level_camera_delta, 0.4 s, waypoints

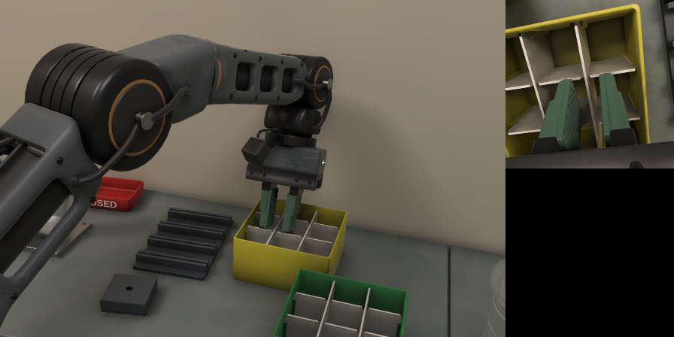R 51 400 698, -11 94 -33, -95 0 31, 20. Base. Camera 467, 2 42 91, 100 -4 0

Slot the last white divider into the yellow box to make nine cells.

R501485499500500500508
